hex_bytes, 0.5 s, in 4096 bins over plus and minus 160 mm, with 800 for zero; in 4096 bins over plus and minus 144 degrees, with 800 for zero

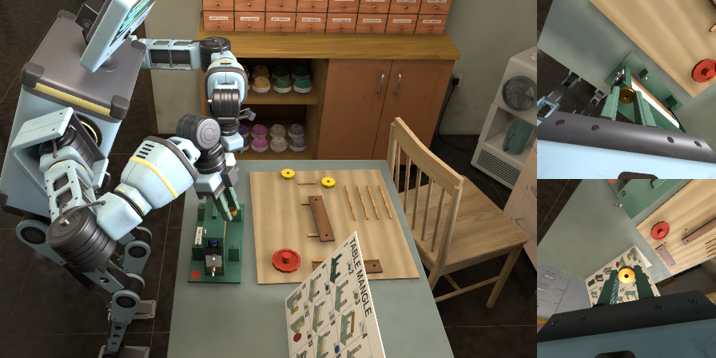R -58 824 846, 31 94 -14, 39 0 92, 27. L -86 936 1146, -1 100 0, 50 0 -87, 25. Base. Camera 1128, 2 65 76, 100 -4 0

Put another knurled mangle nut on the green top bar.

800800800800800800FFB8038018317FD802800FFF800800800
